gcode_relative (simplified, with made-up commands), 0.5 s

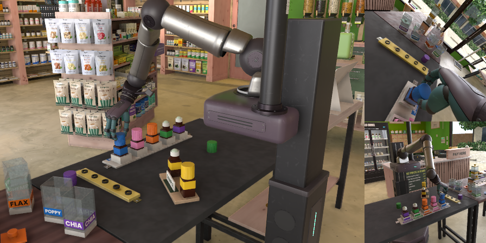R 580 118 113, 0 0 -100, 3 100 0, 35, tips 15 22 124, 24 72 126, 6 72 125, -10 40 64, -21 39 57. Base. Camera -442 946 582, 62 -73 -30, -76 -65 0

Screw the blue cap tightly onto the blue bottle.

G91 G1 X0.8 Y0.1 Z-0.8 A0.1 B0.0 C-57.2 S19.5
M100 (thumb) -0.1 -0.1 0.1
M100 (index) -0.4 -1.3 -0.4
M100 (middle) 0.1 -1.3 -0.4
M100 (ring) 0.2 -0.2 -4.5
M100 (little) 0.0 0.8 -4.1
